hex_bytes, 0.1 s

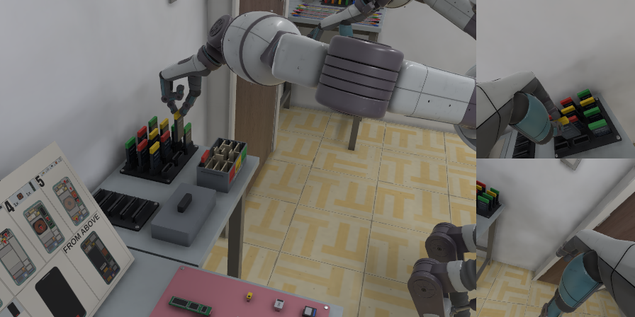R 298 498 1384, 0 100 0, -83 0 55, 119, tips 21 -14 152, 30 130 154, 6 130 155. L -137 562 1137, -10 100 2, 98 10 -16, 0, tips 22 -45 152, 24 -70 154, 9 -55 80. Base. Camera 738, 2 53 85, 100 -4 0

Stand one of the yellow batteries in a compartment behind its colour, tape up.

8008008008008008000008008008008008008008008008007D69027AD800800800FFF800800800800800800800800800800800800
